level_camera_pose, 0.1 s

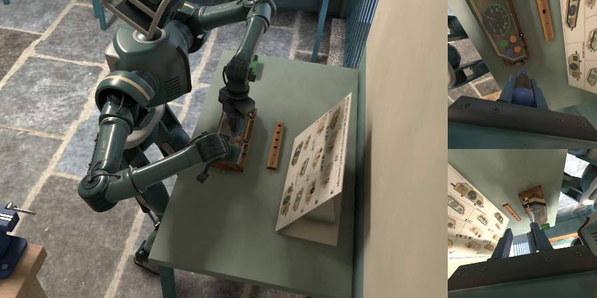R 41 1005 911, 24 74 62, -93 -1 36, 42. L 63 1031 1050, 0 100 0, 69 0 -72, 29. Base. Camera 1256, 2 74 68, 100 -3 0
R510751478524574562407499536042 L516758512500600500569500428029 B500500500

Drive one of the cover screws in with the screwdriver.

R510751478524574563407499536042 L516759512499600499527500404000
